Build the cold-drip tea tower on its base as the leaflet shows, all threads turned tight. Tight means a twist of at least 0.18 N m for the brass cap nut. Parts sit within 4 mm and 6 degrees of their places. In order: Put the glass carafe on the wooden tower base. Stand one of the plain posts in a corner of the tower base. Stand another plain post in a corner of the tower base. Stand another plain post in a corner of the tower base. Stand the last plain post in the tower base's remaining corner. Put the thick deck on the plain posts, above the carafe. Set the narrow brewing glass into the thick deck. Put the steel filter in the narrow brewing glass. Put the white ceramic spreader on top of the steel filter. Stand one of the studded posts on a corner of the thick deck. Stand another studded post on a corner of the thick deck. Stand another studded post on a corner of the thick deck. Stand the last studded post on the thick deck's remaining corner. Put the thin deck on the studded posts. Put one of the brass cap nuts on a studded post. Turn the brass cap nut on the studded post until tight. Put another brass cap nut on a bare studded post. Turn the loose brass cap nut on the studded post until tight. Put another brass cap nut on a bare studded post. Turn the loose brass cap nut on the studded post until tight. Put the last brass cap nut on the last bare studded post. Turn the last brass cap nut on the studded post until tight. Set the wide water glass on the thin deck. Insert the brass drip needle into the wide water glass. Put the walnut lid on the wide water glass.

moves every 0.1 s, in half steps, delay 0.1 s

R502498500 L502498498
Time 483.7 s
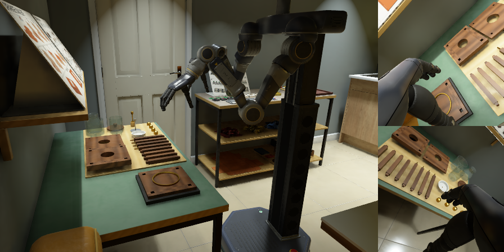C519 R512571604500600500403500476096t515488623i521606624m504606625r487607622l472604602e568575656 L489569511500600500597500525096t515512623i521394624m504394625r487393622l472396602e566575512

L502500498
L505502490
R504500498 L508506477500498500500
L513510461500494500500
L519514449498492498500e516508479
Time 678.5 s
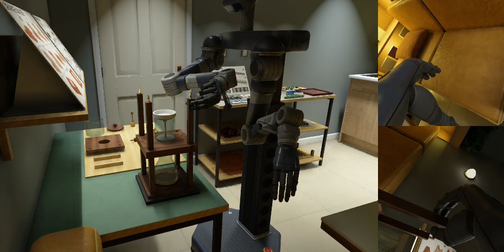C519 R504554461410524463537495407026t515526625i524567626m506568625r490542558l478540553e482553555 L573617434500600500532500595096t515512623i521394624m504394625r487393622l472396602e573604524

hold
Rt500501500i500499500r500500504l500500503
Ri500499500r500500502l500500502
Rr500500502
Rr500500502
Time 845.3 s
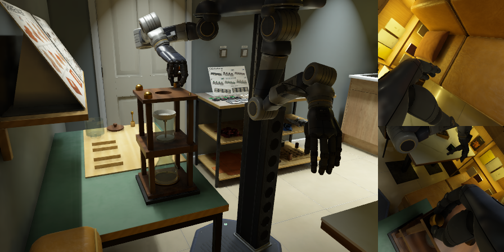C519 R489542493500600501573501431018t515529624i524563625m506562625r490543555l478542551e448503579 L584579408500600500521500598096t515512623i521394624m504394625r487393622l472396602e573566496

R502496500498588500500
R502496500500584500500e501470512
R500496502500580500500
R500498502500580500500
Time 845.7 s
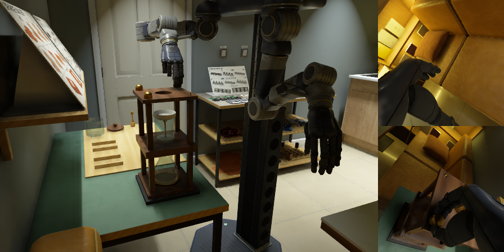C519 R489542493500600500515500401018t515529624i524563625m506562625r490543555l478542551e448495588 L584579408500600500521500598096t515512623i521394624m504394625r487393622l472396602e573566496

R502498502500582500500
R502498502500588500500
R502498502500594500500
R504498502500600500500e510488366
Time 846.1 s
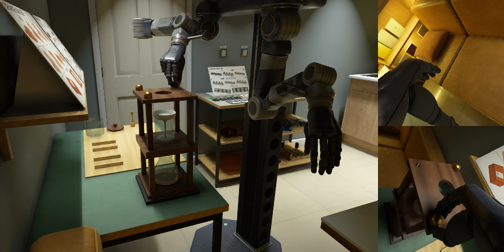C519 R489542493500600500453500412018t515529624i524563625m506562625r490543555l478542551e447492577 L584579408500600500521500598096t515512623i521394624m504394625r487393622l472396602e573566496

R506500505502606500500e525466356
R504500504502608502500e540428365
R504500502502608502500e552406386
R504500502502608500500e562406409
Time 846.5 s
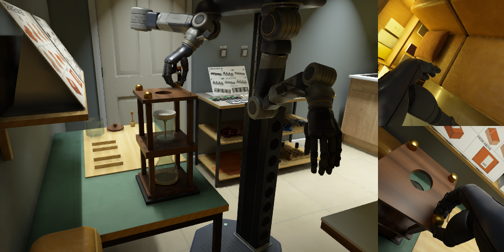C519 R489542493500600499404500471018t515529624i524563625m506562625r490543555l478542551e451484549 L584579408500600500521500598096t515512623i521394624m504394625r487393622l472396602e573565497

R502500504504606500500e562414431
R500498502502598500500e551446450
R500500502500582498500e535468469
R500500502500546498500
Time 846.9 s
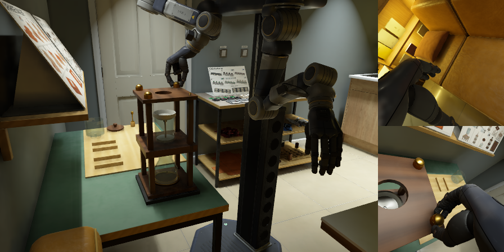C519 R489542493500600499414500551018t515529624i524563625m506562625r490543555l478542551e465465532 L584579408500600500521500598096t515512623i521394624m504394625r487393622l472396602e573566496

hold
R502500504500502500500
hold
hold
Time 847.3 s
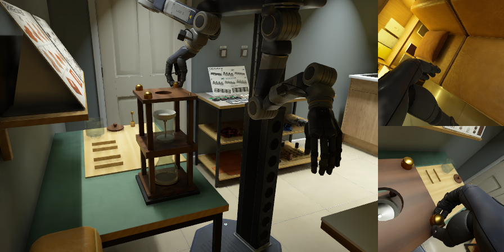C519 R489542493499600499418500557018t515529624i524563625m506562625r490543555l478542551e465465531 L584579408500600500521500598096t515512623i521394624m504394625r487393622l472396602e573566496

R502500504500498500500t501509498i499495499m500496499
R502498504500494500500t500503500i500498500m500499500
R502494502500486500500t500499500i500501500m500501500e501488506
R502492504500472500500t500498500i500502500m500502500
R504492504500442500500t500497500i500503500m500503500
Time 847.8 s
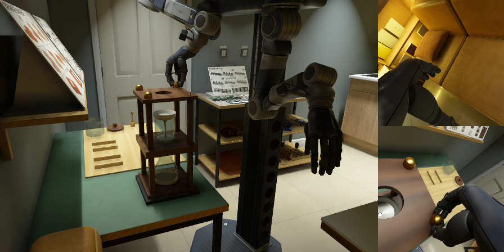C519 R489542493500600500415500552020t515528624i524564626m506563626r490543555l478542551e466464531 L584579408500600500521500598096t515512623i521394624m504394625r487393622l472396602e573566496

R504494504500412500500t500496500i500504500m500505500e472502540
R502498504500398500500i500504500m500506500r500499502l500499501
R500498504500398500500i500503500r500498506l501498505e453514576
R500498504500398500500r500498504l500499504e441540595
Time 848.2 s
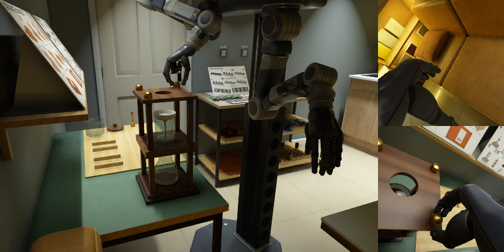C519 R490541493500600500400500495029t515524624i524569625m506569626r490543556l478541551e461463540 L584579408500600500521500598096t515512623i521394624m504394625r487393622l472396602e573566496

R500498502500396500500t500499500i500501500r500499506l501499506
R500496500498396500500r500499505
R502498500498398500500r500499505l501499504
R502498502500408500500r500500502l500500502e492516616
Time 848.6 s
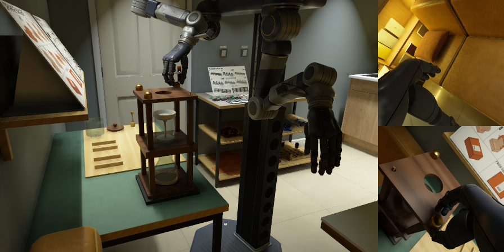C519 R490541493500600500433500426032t515523624i524570625m506571626r490541563l479539558e451470563 L584579408500600500521500598096t515512623i521394624m504394625r487393622l472396602e573566496

R504500502500418498500r500500501l500500501
R504500502500426498500e504510569
R502500500498430498500
R500500500498432498500
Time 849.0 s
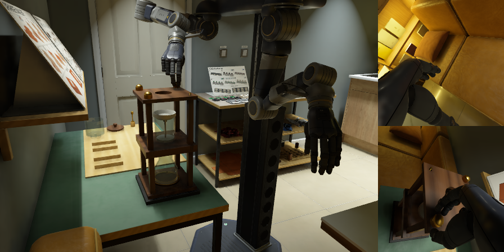C519 R490541494499600501492501400032t514523624i524570625m506571626r490540566l478539559e450472584 L584579408500600500521500598096t515512623i521394624m504394625r487393622l472396602e573566496

R500500502500434498500e495540516
R500500502500432500500
R502502502498428500500e489562485
R502502502500422500500
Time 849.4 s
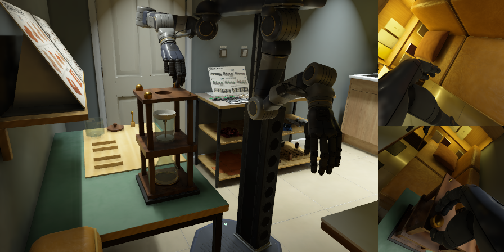C519 R490541494500600500542500409032t514523624i524571625m506571626r490540566l478539559e449481588 L584579408500600500521500598096t515512623i521394624m504394625r487393622l472396602e573566496

R500502502500410502500
R500502500500400502500e493548419
R500502500500396500500e499524403
R500504500502396500500
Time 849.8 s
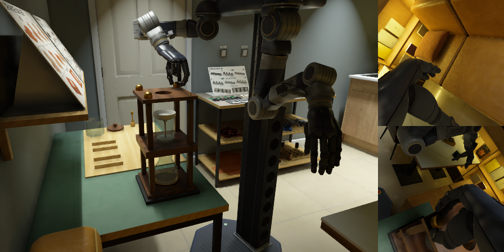C519 R490541494500600500589500455032t514523624i524571625m506571626r490540566l478539559e447494577 L584579408500600500521500598096t515512623i521394624m504394625r487393622l472396602e573566496

R500504502500396502500e511500397
R502502502500400502500
R502502502500408502500e522482408
R502502502500426502500e520462432 Le500500500
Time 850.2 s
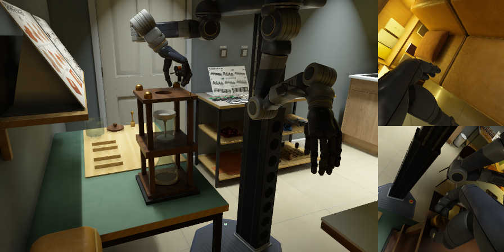C519 R489542494501600499595499531032t514523624i524571625m506571626r490540566l478539559e449496556 L584579408500600500521500598096t515512623i521394624m504394625r487393622l472396602e573566496

R500500502502462502500
R500500502500490502500
hold
hold
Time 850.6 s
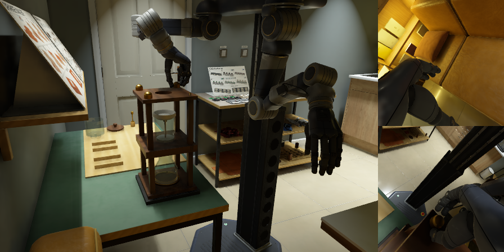C519 R490542493501600500579500561032t514523624i524571625m506571626r490540566l478539559e451491547 L584579408500600500521500598096t515512623i521394624m504394625r487393622l472396602e573566496

hold
hold
R502498502e500508498
Re500522500
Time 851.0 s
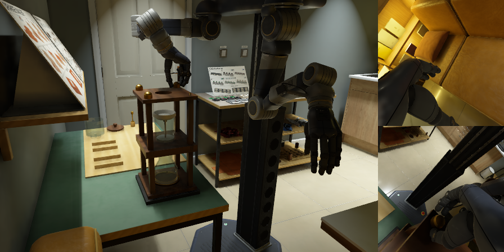C519 R489542493500600500579500561032t514523624i524571625m506571626r490540566l478539559e451491547 L584579408500600500521500598096t515512623i521394624m504394625r487393622l472396602e573566496

Ri500499500m500498499e502536496 Le500500500
R500500502t501505500i500495500m500494499e505536492
R500498500502500502500i500495500e505520492 Le500496502
Ri500494500m500496500e503508494
